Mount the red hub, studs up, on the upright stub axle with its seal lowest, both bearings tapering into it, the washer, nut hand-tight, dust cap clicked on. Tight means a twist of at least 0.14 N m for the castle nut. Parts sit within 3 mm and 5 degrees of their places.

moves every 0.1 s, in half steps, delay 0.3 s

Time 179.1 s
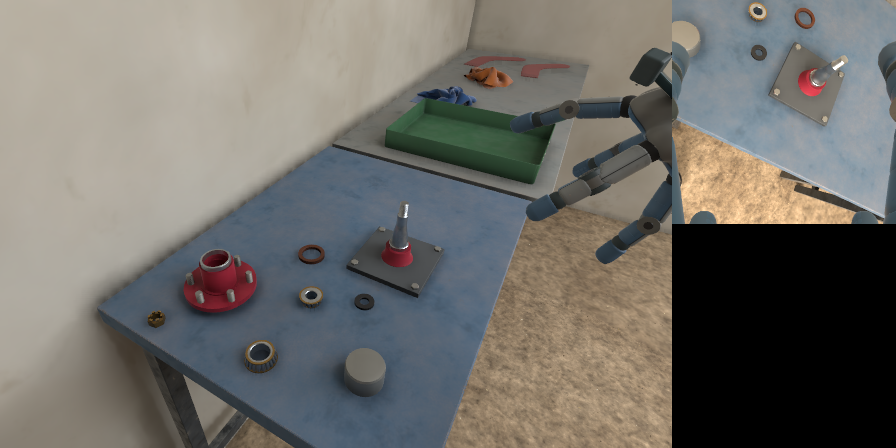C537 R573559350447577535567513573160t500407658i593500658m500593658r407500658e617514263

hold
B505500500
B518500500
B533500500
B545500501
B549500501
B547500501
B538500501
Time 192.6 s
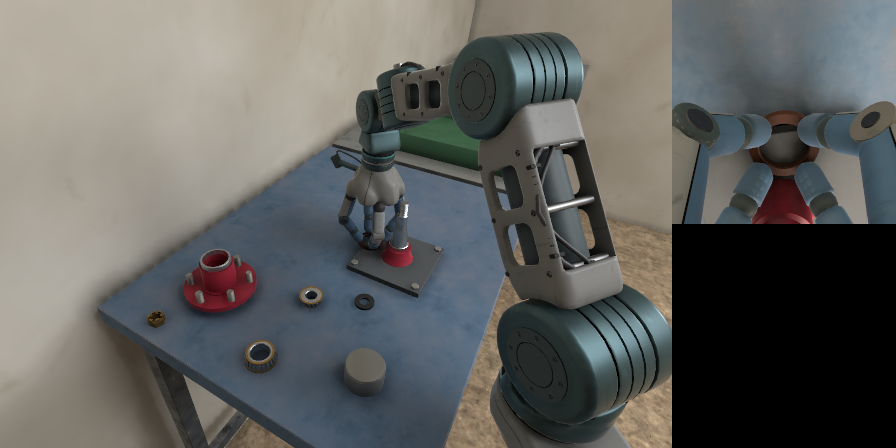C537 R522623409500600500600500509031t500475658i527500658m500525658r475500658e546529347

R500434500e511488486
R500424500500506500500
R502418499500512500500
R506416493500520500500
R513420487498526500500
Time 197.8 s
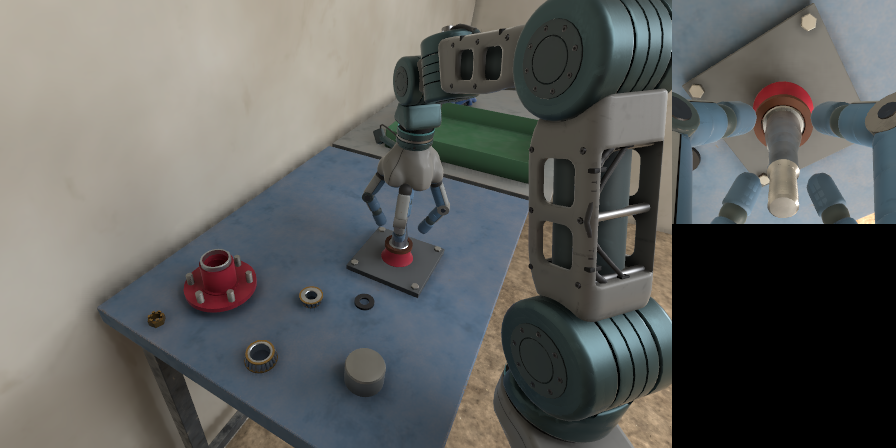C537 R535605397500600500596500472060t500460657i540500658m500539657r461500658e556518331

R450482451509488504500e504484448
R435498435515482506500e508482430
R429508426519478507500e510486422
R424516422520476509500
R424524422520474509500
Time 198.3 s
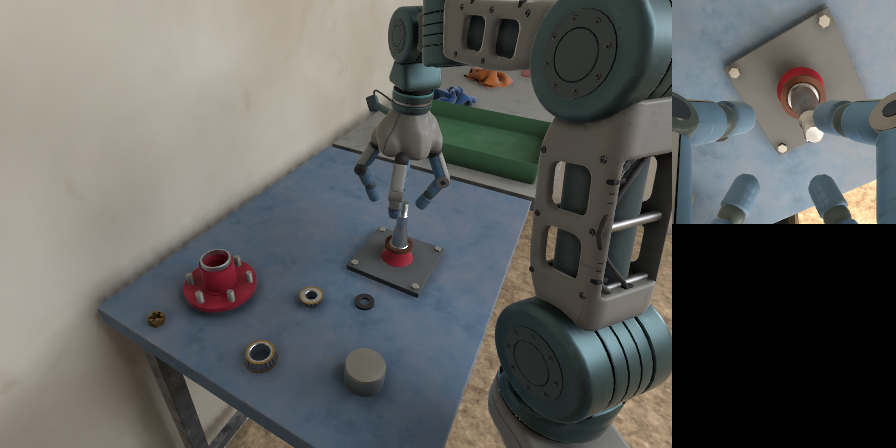C537 R529591392499600504597502476061t500460657i540500657m500540657r460500658e556515322

R426526423520474511500
R426530423518476512500
R426532423518476512500
R427534425518476512500
R429534428517476514500
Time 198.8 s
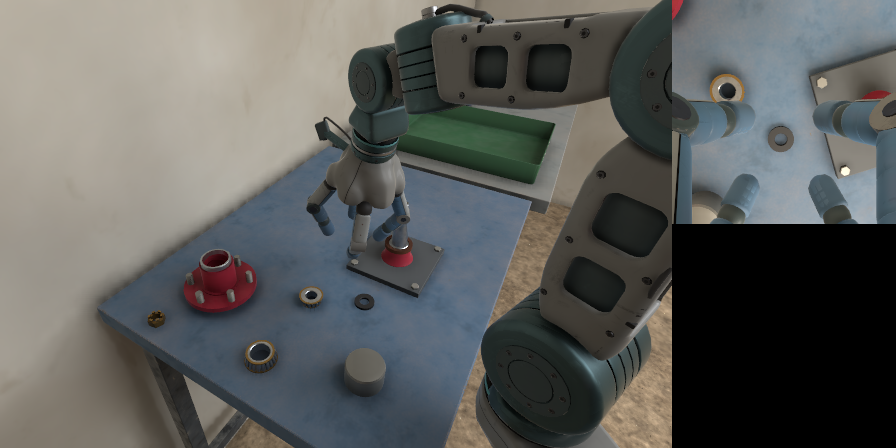C537 R509595372489597521599512500061t500460657i540500657m500540657r460500658e559512303

R437530436513478513500e509504490
R447526444512482511500e504502499
R452526452510484511500e503498521
R452526452509484512500e500492545
R456526453509484512500e488492549
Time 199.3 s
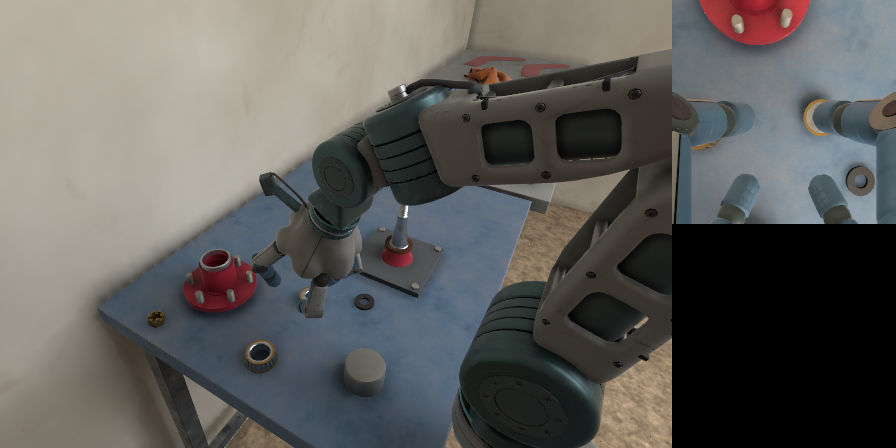C537 R489604353472590532595521523061t500460657i540500657m500540657r460500658e561514295

R463522458508486510500e482494533
R471516468506488508500e482498516
R483508484
hold
hold
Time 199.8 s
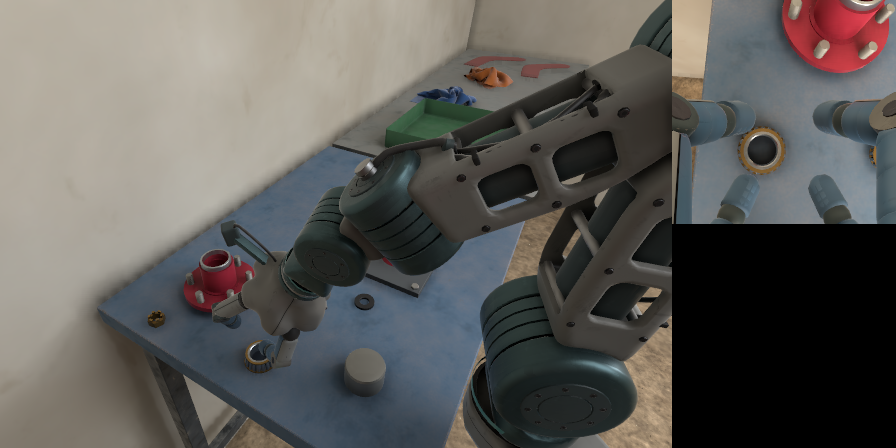C537 R477610341459584536588527538061t500460657i540500657m500540657r460500658e559513304

hold
R500508502490500489500
R499518504482500479500
R498522508478500472500
R499522506476498470500
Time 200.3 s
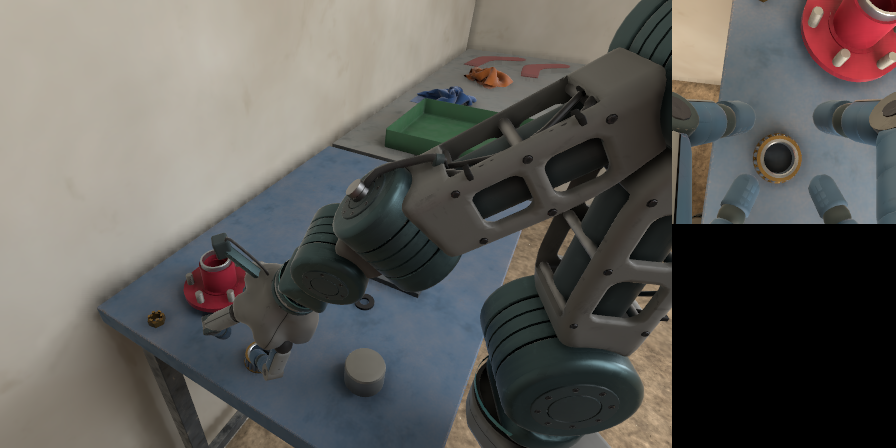C537 R475612339457583535587528541061t500460657i540500657m500540657r460500658e557512304

R499522506476498470500
R499524506476500472500
R499524506476500472500
R499524504478500472500
R498528501483500477500
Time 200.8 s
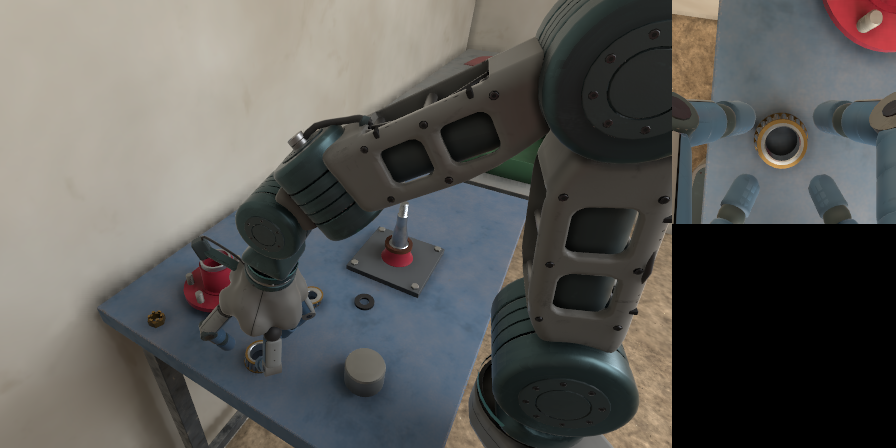C537 R475618340481597516592512538061t500460657i540500657m500540657r460500658e545513308

R498532501489500485500
R500528500
R500520500
R502510500
hold
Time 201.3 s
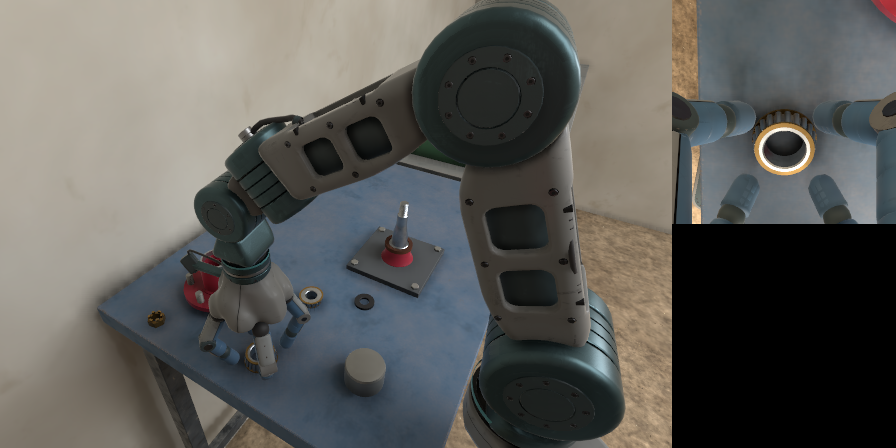C537 R475626340500600500593500537061t500460657i540500657m500540657r460500658e529518315

hold
hold
Rt500504500i496500500m500496500r506500499
hold
Rt500504500i496500500m500496500r505500500
Rt500504500i496500500m500496500r504500500
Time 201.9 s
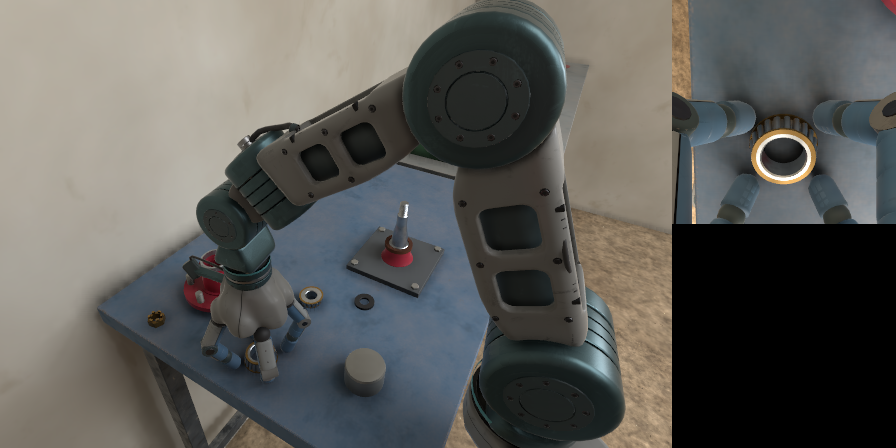C537 R475627340500600500593500537061t500460657i540500657m500540657r460500658e528519316

Rt500504500i496500500m500496500r504500500
Rt500504500i496500500m500496500r505500500
Rt500504500i496500500m500496500r504500500
Rt500499500i496500500m500496500r501500500
Ri499500500m500496500r499500500
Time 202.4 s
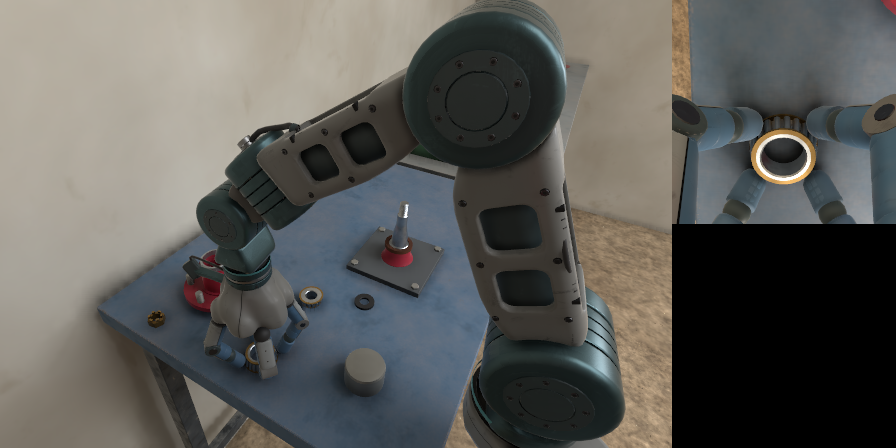C537 R475627340500600500593500537047t500467657i534500657m500534657r468500657e528519316

Rt500502499i498500499m500498499r503500499
Rt500506498i493500497m500494497r509500497
Rt500509498i488500496m500489496r513500496
Rt500508498i488500496m500488496r513500496
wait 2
R500490500r512500495
R501478502e516498502
R508466510500502500500
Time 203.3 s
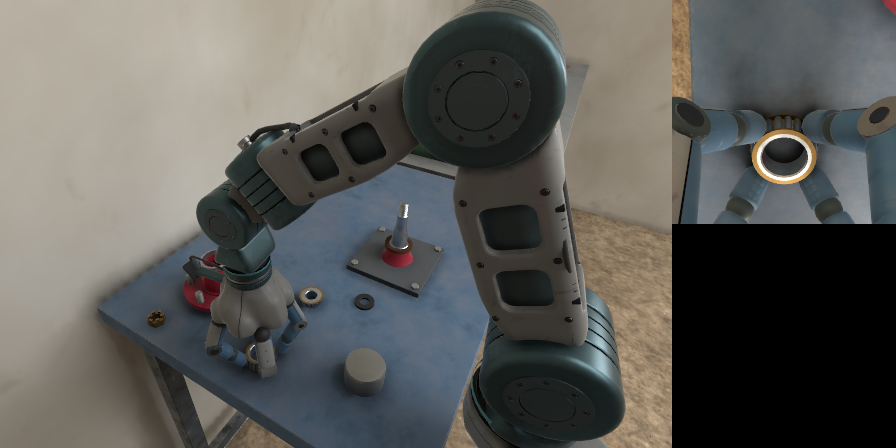C537 R475627340500600500593500537041t500470657i531500657m500530657r471500657e528519316

R520458519498504500500
R533452533498508500500
R547450546500514500500
R557448555500520500500
R562450560500522500500
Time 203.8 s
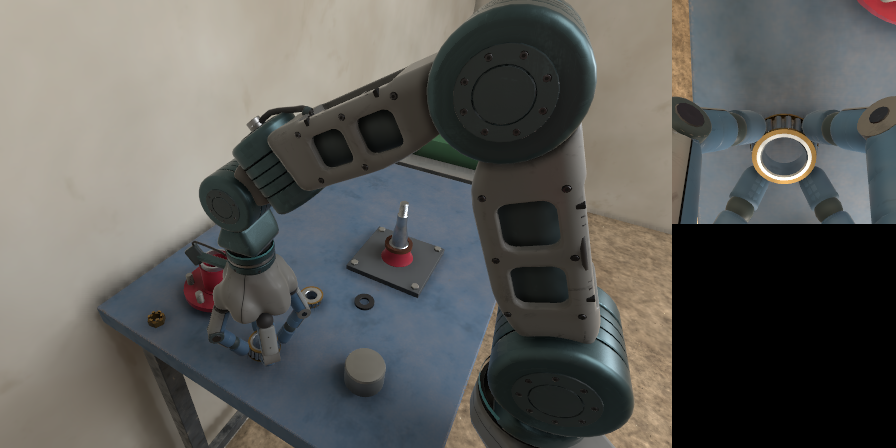C537 R477621342500600500594500535041t500469657i531500657m500530657r471500657e533517316

R563452562500522498500
R567454565500522498500
R567456565500522500500
R569458566500522500500
R568460568500522498500
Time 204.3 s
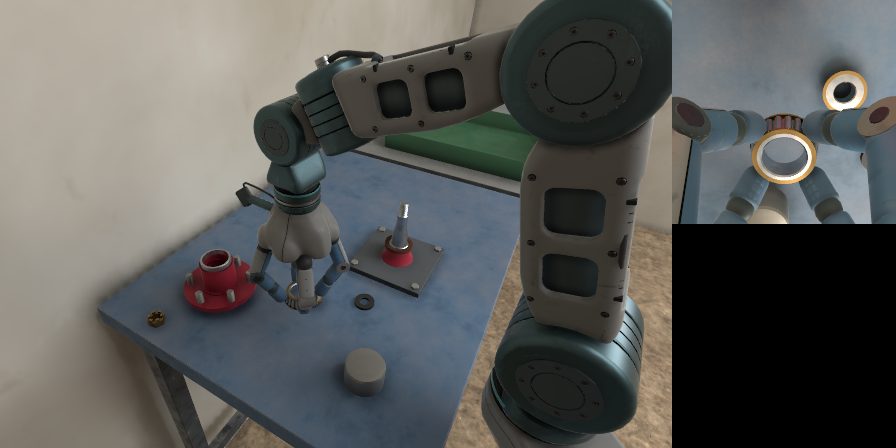C537 R492608356500600500598500519041t500469657i531500657m500530657r471500657e546515317

R568462568500522498500
R568466568500522500500e527506523
R570468568500522500500
R572470569500522500500
R568474568500522498500
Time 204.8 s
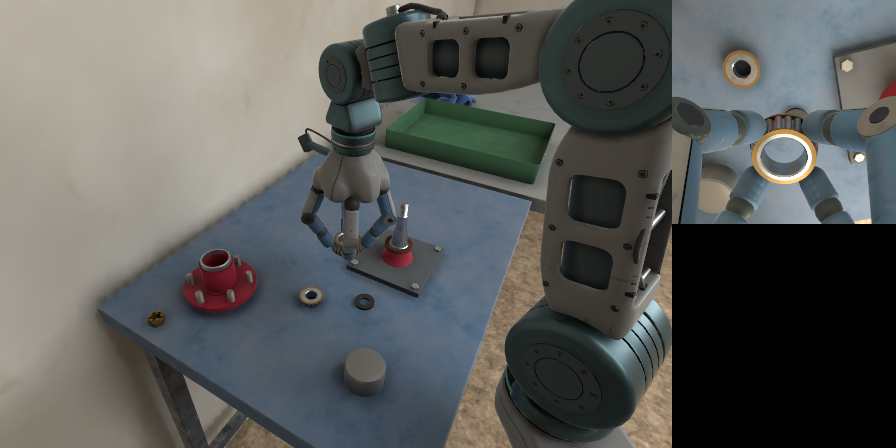C537 R510597374500600500600500498041t500470657i531500657m500530657r471500657e554514319

R561482562500520498500
R554488552500516500500i489501496m501489496r512501495
R540492538500512500500i489501496m501489496r512501495
R527496525500508500500i489501496m501489496r512501495
R511500513i489501496m501489496r512501495
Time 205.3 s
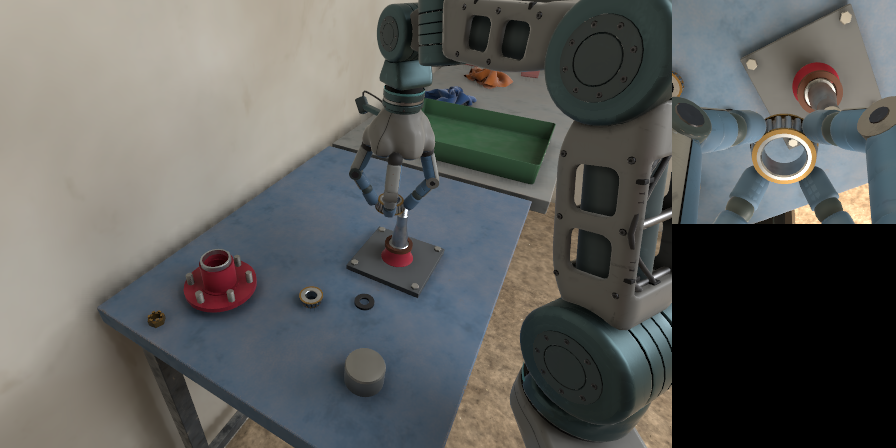C537 R529589392500600500598500479041t500470657i531500657m500530657r471500657e559516327

Ri489502496m501490496r512502495
R500498500502500499500i489502496m501490496r512502495
Ri489502496m501490496r512502495
Ri489502496m501490496r512502495
R498502500t500508497i489502496m501490496r512502495
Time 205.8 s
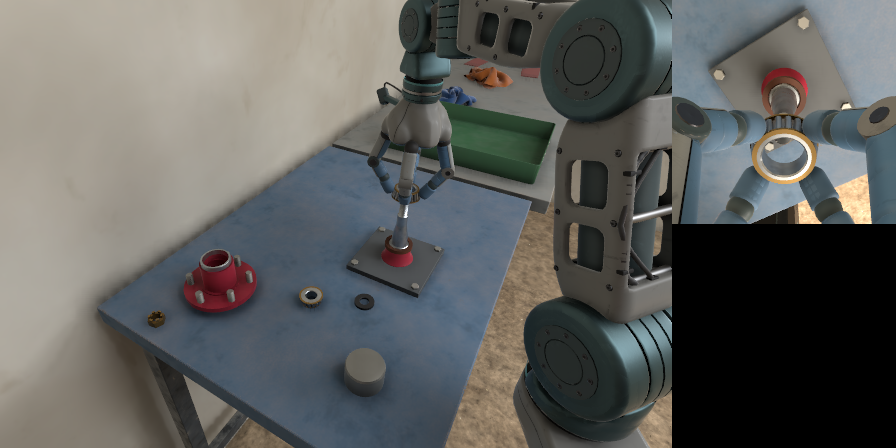C537 R535589398499600499596500473041t500470657i531500657m500530657r471500657e561518331

R499510498i489502496m501490496r512502495
R499522498i489502496m501489496r512502495
R500536498t500507497i489502496m501489496r512502495
R500548500i489502496m501489496r512502495
R500554500i489502496m501489496r512502495
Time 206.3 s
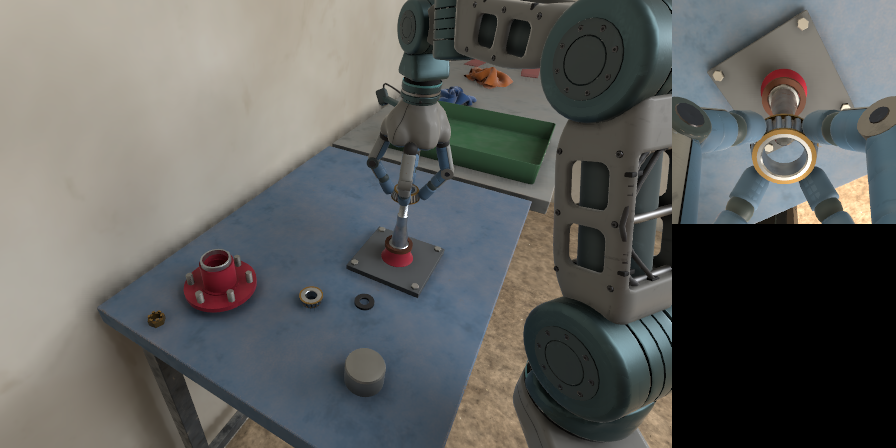C537 R535590398500600500596500473041t500470657i531500657m500530657r471500657e561517330

R500554500i489502496m501489496r512502495
R500548500i489502496m501489496r512502495e505506514
R500540500i488502496m501489496r512502495
R502532499t500507498i488502496m501489496r512502495
R500526498i488502496m501489496r512502495
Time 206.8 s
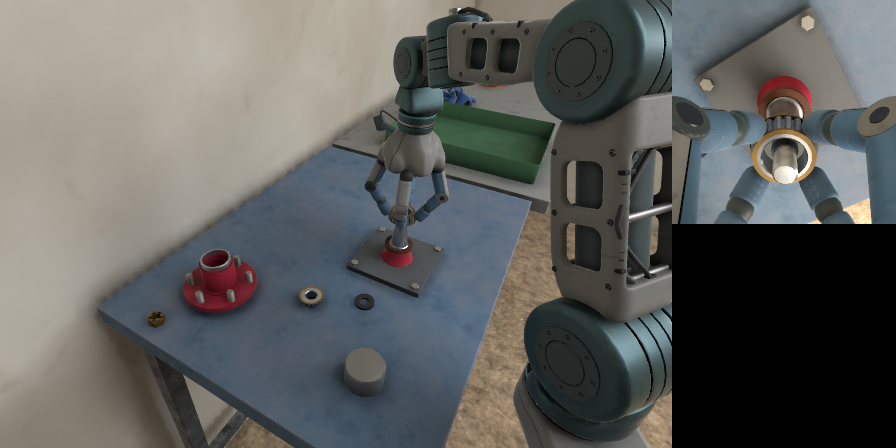C537 R535602398500600500596500473041t500470657i531500657m500530657r471500657e560518332

R500520500i489502496m501489496r512502496
R500516500i489502496m501489496r512502496
R500516500i488502496m501489496r512502496
R498514500i488502496m501489496r512502495
R500512500i488502496m501489496r512502495
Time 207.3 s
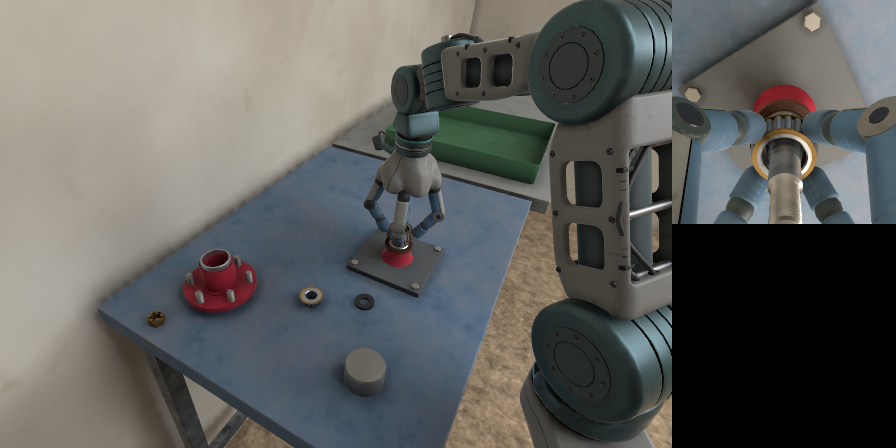C537 R535611397500600500596500473041t500470657i531500657m500530657r471500657e560520335

R500510500i488502496m501489496r512502495
R500508500i488502496m501489496r512502495
R500506500i488502496m501489496r512502496
Ri488502496m502489496r512502496
Ri488502496m502489496r512502496
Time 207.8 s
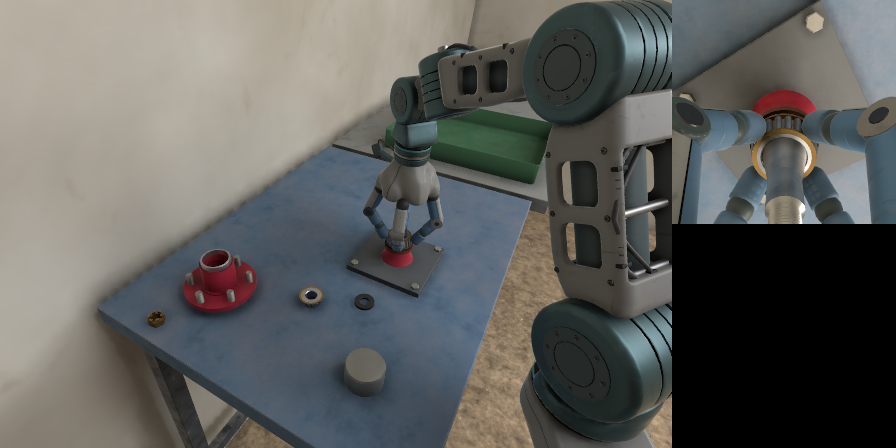C537 R535615398500600500596500473041t500470657i531500657m500530657r471500657e560520336

Ri488503496m502489496r512503495
Ri488503496m502489496r512503495
R500502500t500505498i491502497m501492497r509502496
Rt500502499i497501499m500497499r503501499
Rt500499500i501500500m500501500r499500500
Rt500497500i503500500m500503500r497500500
Rt500496500i504500500m500504500r496500500
hold
Rm500503500r496500500
hold
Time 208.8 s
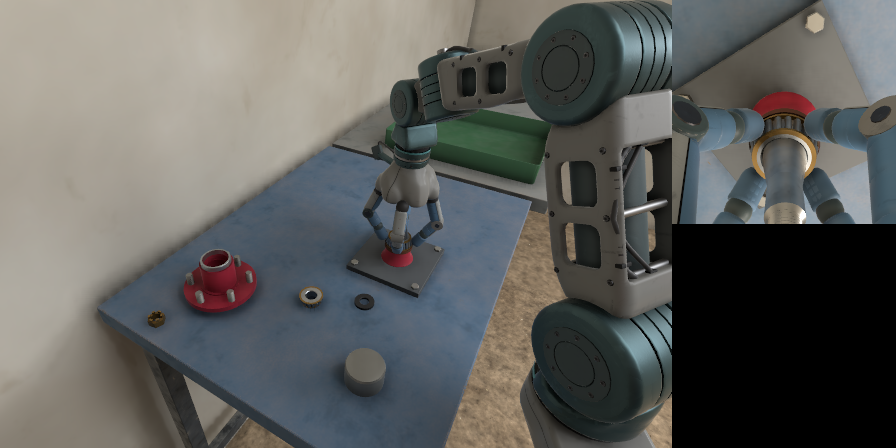C537 R535615398500600500596500473046t500467657i533500657m500532657r468500657e560520336

Rt500499500i501500500m500502500
hold
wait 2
R500486500t500491500i509500500m500509500r491500500
R500468500
R500444498
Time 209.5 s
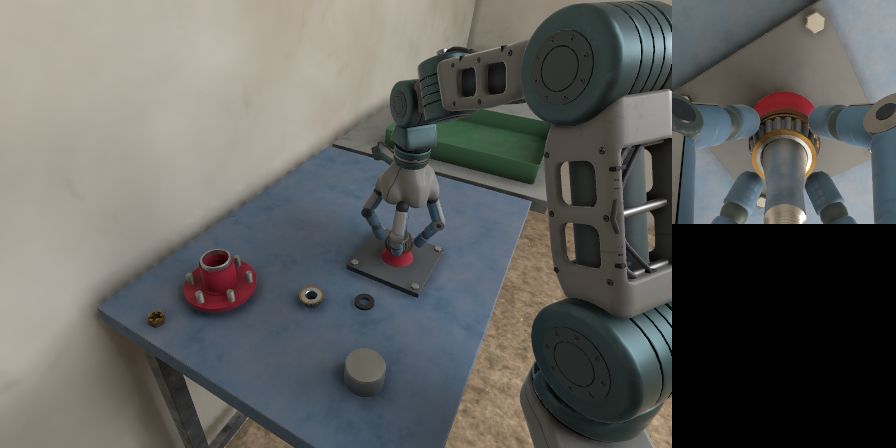C537 R535616398500600500596500473053t500464657i536500657m500536657r464500657e560520337

R500428498
R500418500
R496420499
R481438493500500500500
R460458488502496500500
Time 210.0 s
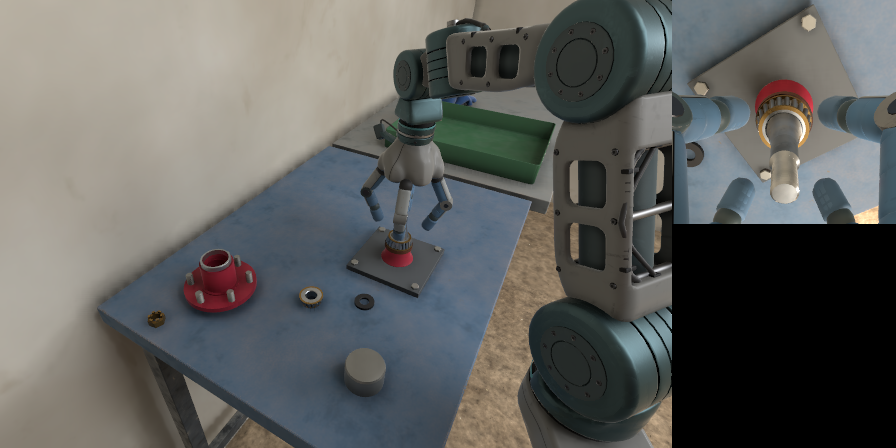C537 R535603397500600501596500473071t500455657i545500657m500545657r455500657e561518333

R433478480510490502500
R414488473517484506500
R403496467521480507500e487490460
R399500466523480507500
R397506467522478509500
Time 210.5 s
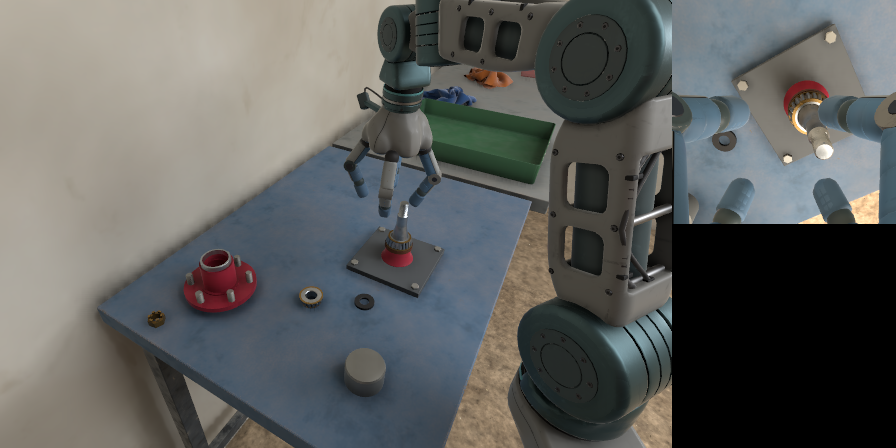C537 R525590395498600506597503477071t500455657i545500657m500545657r455500657e558516328

R397506467524478512500
R397508465522478513500
R399510466522480513500
R399512468522478513500
R399512468521478515500
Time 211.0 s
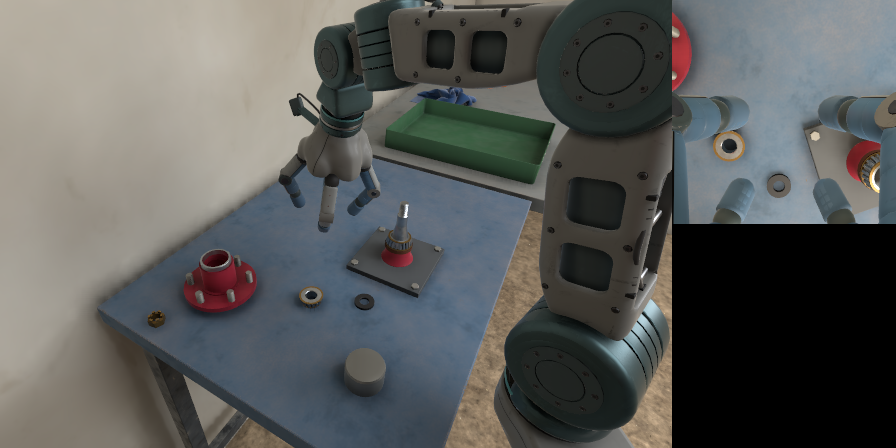C537 R497591387487596525599514498071t500455657i545500657m500545657r455500657e553514318

R399514468521478517500
R401514468519480517500
R410514471517482514500
R424512476515484514500
R444508483512486511500
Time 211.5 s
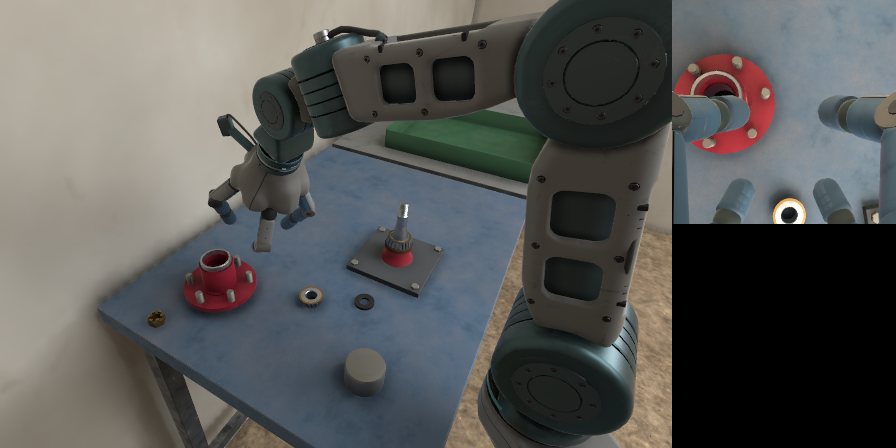C537 R469594378469587538595525521071t500455657i545500657m500545657r455500657e546514314

R463506489506490508500
R481504493
hold
hold
hold
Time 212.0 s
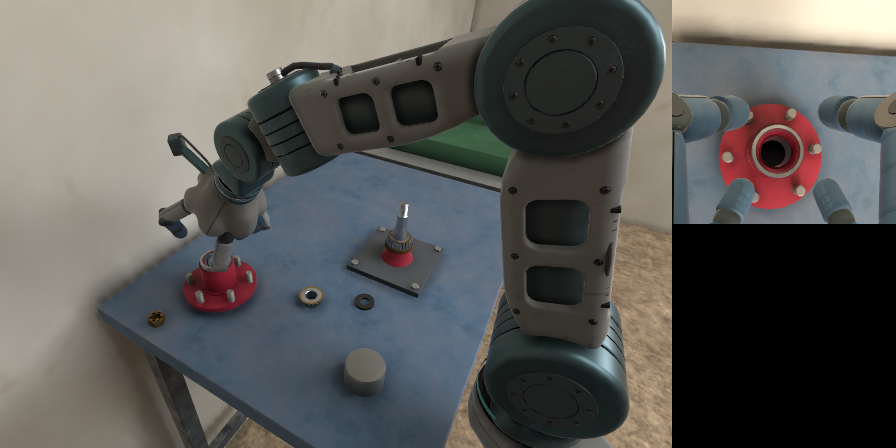C537 R453596374457580542589530535071t500455657i545500657m500545657r455500657e539515313

hold
hold
R499506504492500492500
R496514507484500482500
R495518511479500476500
R496518509477500476500
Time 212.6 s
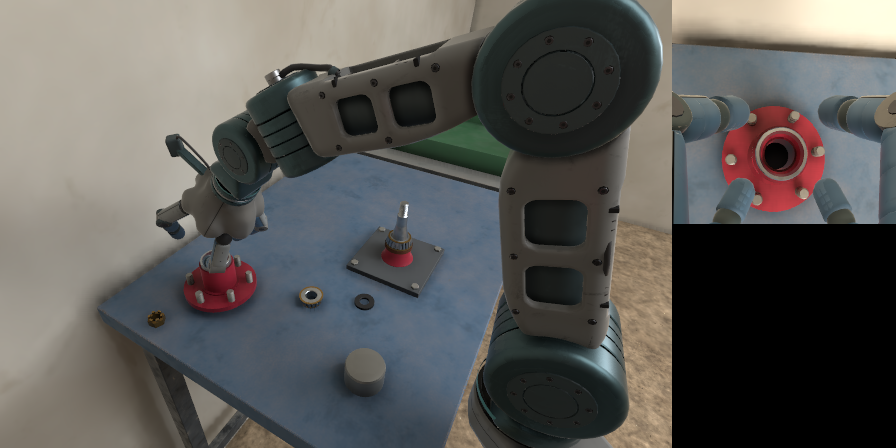C537 R453596373457580541589530535071t500455657i545500657m500545657r455500657e538515313

R498518510475500476500
R496520509475500476500
R494520509477500474500
R496520507477500474500
R497520505477500476500
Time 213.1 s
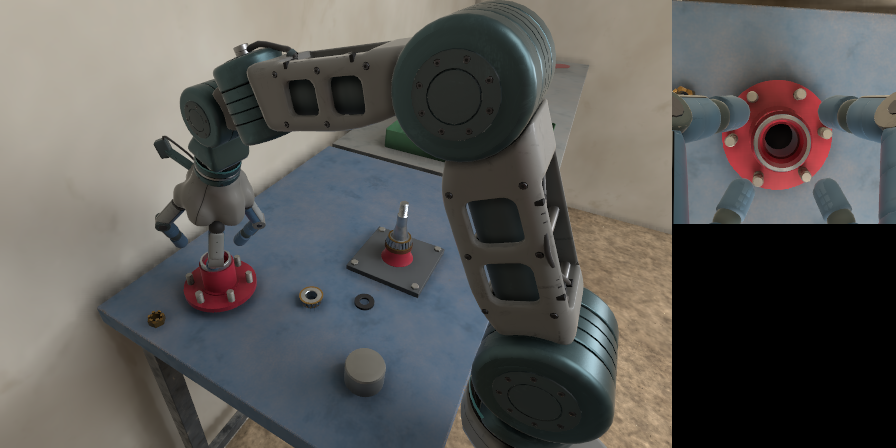C537 R452601375475594523594517530071t500455657i545500657m500545657r455500657e527520320

R497522505477500476500
R497528503483500484500
R498534501492500492500
R502536500
R502536500e500510508
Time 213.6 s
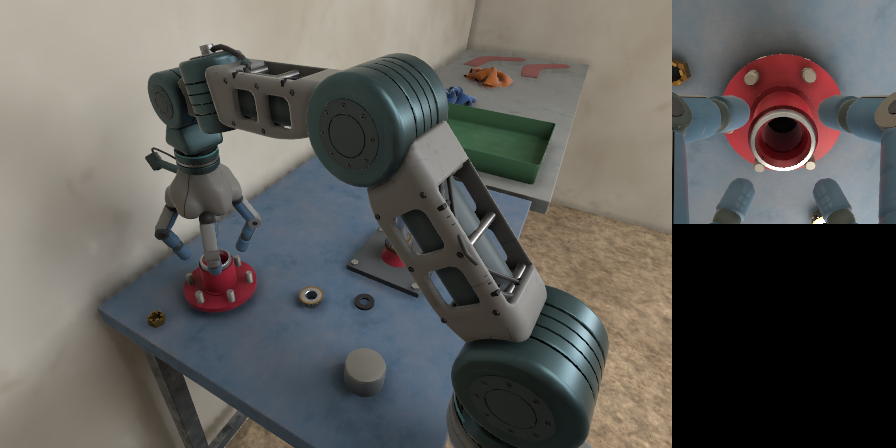C537 R452607376497600502596502528071t500455657i545500657m500545657r455500657e511531330

R500528500500500500500e501510506
R500518500e501508506
R500510498e500502502
hold
hold
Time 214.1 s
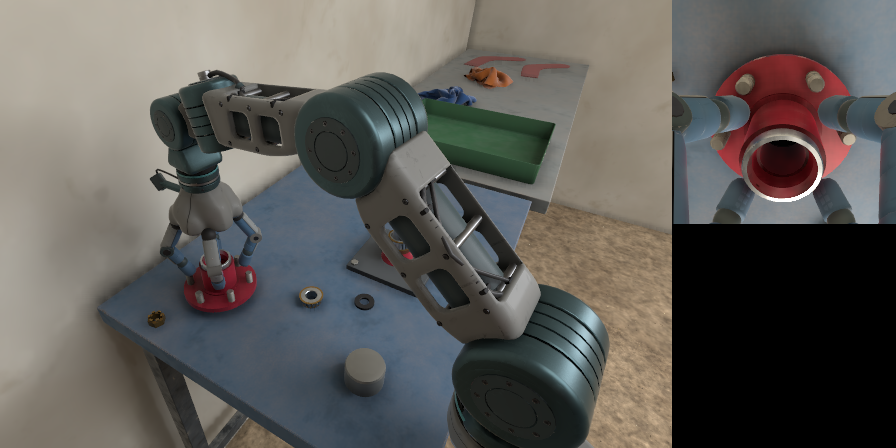C537 R452616376500600500596500528071t500455657i545500657m500545657r455500657e508536333

hold
Rt500504500i495500500m500495500r505500500
hold
Ri495500500r505500500
Rt500504500i495500500m500496500r505500500
Ri495500500m500496500r505500500
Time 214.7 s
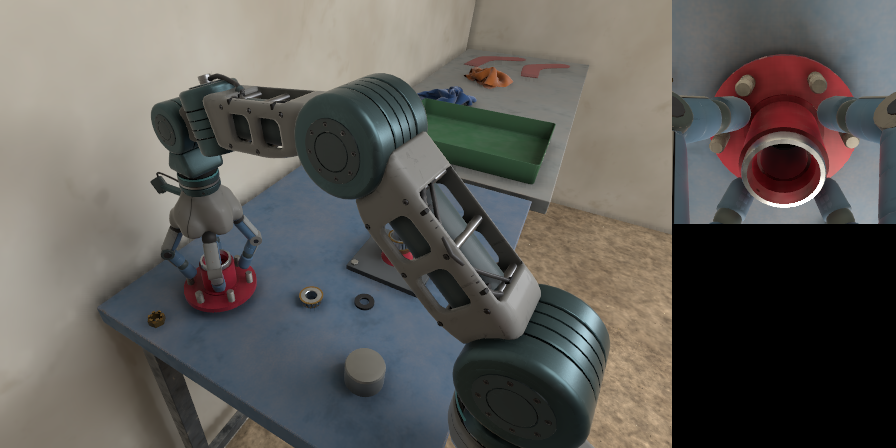C537 R452617376499600500596501528067t500457657i543500657m500543657r457500657e508536333

Rt500504500i495500500m500496500r505500500
Rt500504500i495500500m500496500r505500500
Ri500500499m500496501r500500499
Rt500504499i491500497m500492498r509500497
Rt500515494i473500489m500475490r526500489
Rt500525488i459500479m500461479r540500479
Rt500528486i456500475m500458475r543500475
Rt500527488m500459476
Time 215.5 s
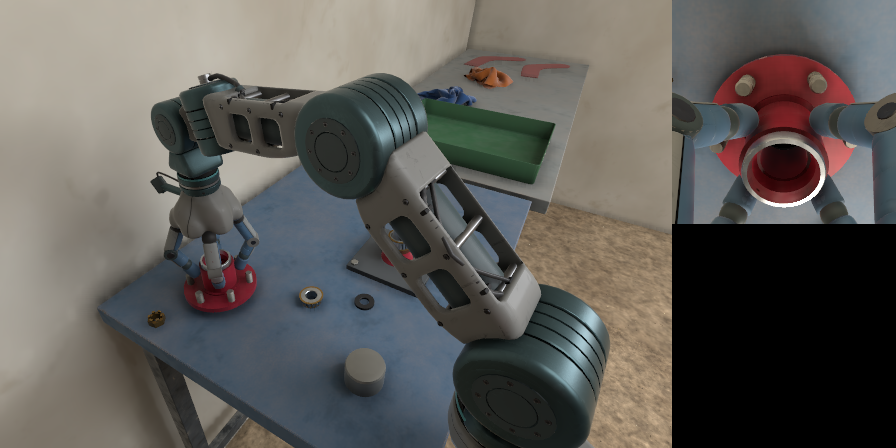C537 R452617376499600500596500528053t500463657i536500657m500536658r464500657e508536333

hold
Rr542500476
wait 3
R500498500
hold
R500496500
hold
hold
R500486500
R502476500
R512460503
R527444506500502500500
R547426511500508500500
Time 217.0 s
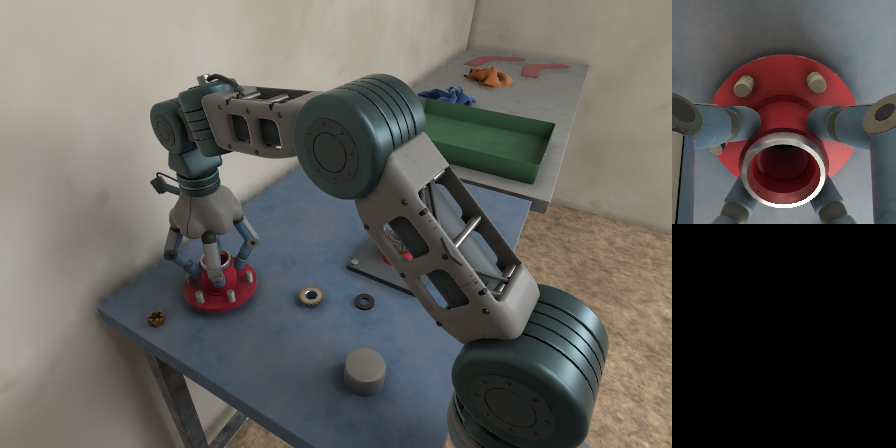C537 R452617376500600500596500528050t500465656i535500657m500535657r465500657e508536333

R558426514500512500500
R570430517500514500500
R578438518500516500500
R581440521500518500500
R586442520500518500500
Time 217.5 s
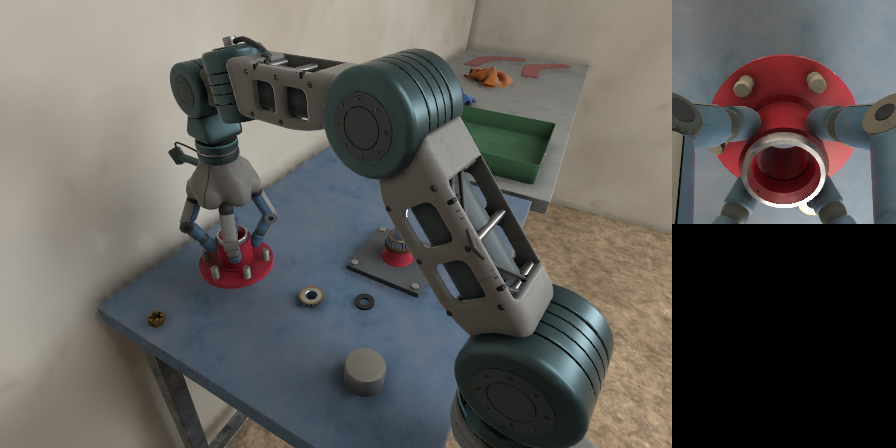C537 R462604379500600500598500522050t500465656i535500657m500535657r465500657e515530332

R586444520500518500500
R586446520500516500500e558480497
R586448520500516500500e558484499
R588452521500518500500
R588454521500518500500
